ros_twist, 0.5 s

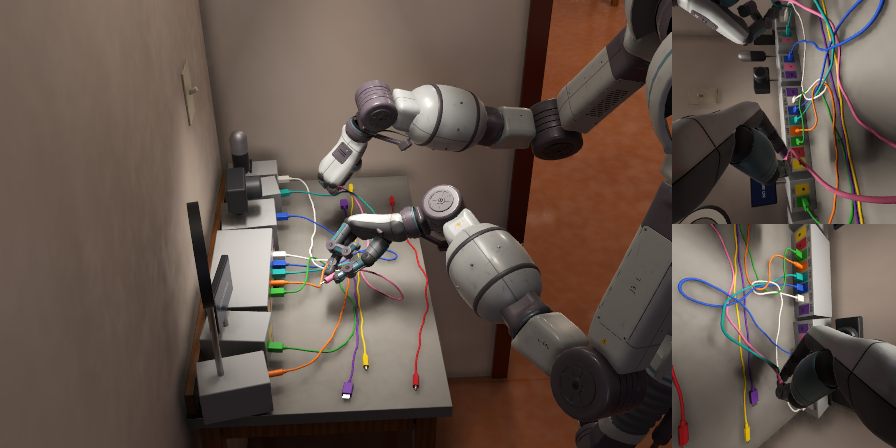R 686 -270 99, 20 -57 -80, 61 71 -35, 0, tips 20 46 153, 25 71 156, 9 56 79. L 622 54 99, 54 66 -53, -82 56 -13, 0, tips 19 -44 153, 24 -70 156, 9 -55 84. Base. Camera 327 1274 1084, 19 -80 -57, -98 -21 -4

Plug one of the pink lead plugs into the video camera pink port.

right_twist: {linear: {x: 0.047, y: 0.054, z: 0.001}, angular: {x: -0.08, y: 0.06, z: 0.66}}
right_gripper: {position: 0.000}
right_thumb: {thumb_x: 0.000, thumb_y: 0.000, thumb_z: 0.000}
right_index: {index_x: 0.000, index_y: 0.000, index_z: 0.000}
right_middle: {middle_x: 0.000, middle_y: 0.000, middle_z: 0.000}
left_twist: {linear: {x: 0.042, y: -0.066, z: -0.004}, angular: {x: 0.00, y: 0.02, z: -0.29}}
left_gripper: {position: 0.000}
left_thumb: {thumb_x: -0.002, thumb_y: -0.001, thumb_z: -0.001}
left_index: {index_x: 0.001, index_y: 0.002, index_z: -0.001}
left_middle: {middle_x: 0.000, middle_y: 0.000, middle_z: -0.002}
cmd_vel: {linear: {x: 0.000, y: 0.000}, angular: {z: 0.000}}
